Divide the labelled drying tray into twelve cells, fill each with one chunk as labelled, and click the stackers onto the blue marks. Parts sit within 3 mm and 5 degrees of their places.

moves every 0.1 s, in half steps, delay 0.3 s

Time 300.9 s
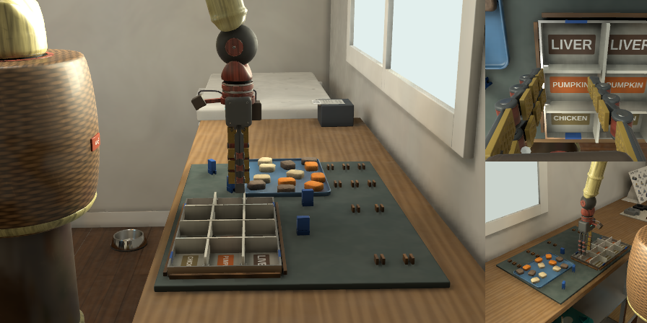C516 R498600566501600500505500400052e459434570

R537498595503490499500
R539498596501492498500
R538498593500492500500
R540496594503492499500
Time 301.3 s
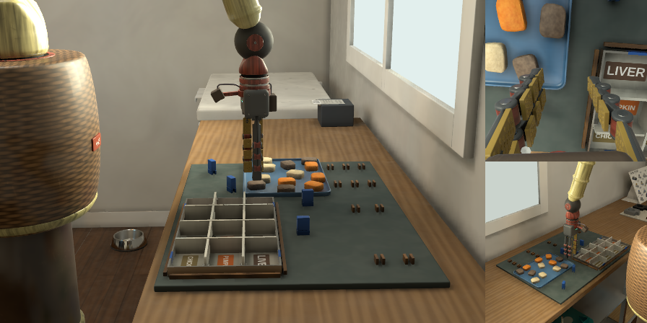C516 R507600587500600500511500401052e462437584

R540496594503490499500
R538496593501490498500
R539496596501492498500
R537498595503492499500
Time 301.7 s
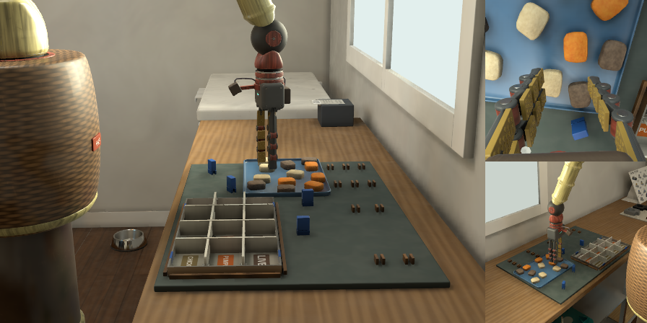C516 R516600608500600500517500402052e464441597

R532504582503492499500
R523510558
R512512532
R504504511501498498500
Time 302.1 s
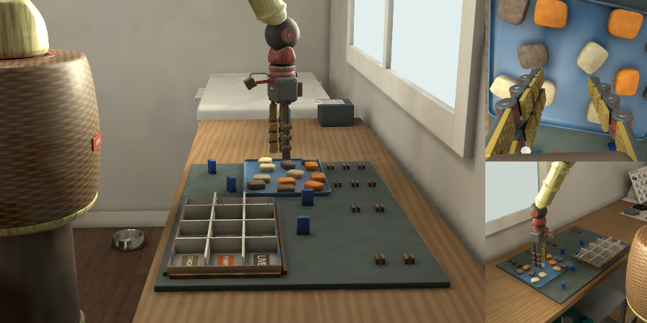C516 R524600629500600500524500403052e466446609

hold
hold
hold
hold
